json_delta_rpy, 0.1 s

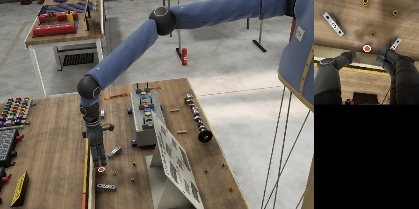R 976 -120 97, 0 0 -100, -8 100 0, 56, tips 0 -40 177, 15 38 178, -15 38 178. Base. Camera 873 1090 1081, -12 -84 -52, -98 17 -5

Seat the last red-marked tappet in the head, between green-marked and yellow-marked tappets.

{"arm": {"position": {"x": -0.1, "y": 0.0, "z": -4.8}}}
